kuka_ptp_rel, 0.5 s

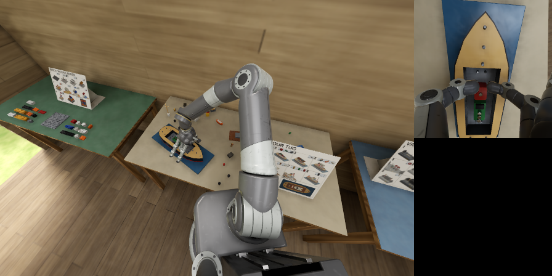R joints 12 57 44 106 -68 50 -84, 538 211 93, -3 3 -100, -70 71 4, 12, tips 0 -19 158, 30 125 157, 0 17 160, -30 125 157. Torso joints 889. Base. Camera 12 148 927, 57 -7 -82, -12 -99 0

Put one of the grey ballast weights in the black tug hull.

PTP_REL {A1 3.53, A2 -4.36, A3 -0.70, A4 4.42, A5 2.70, A6 -2.77, A7 10.64}
GRIP(46.0)
SET_thumb({thumb_x 0.0, thumb_y -15.5, thumb_z 0.0})
SET_middle({middle_x 0.0, middle_y 14.5, middle_z 0.0})
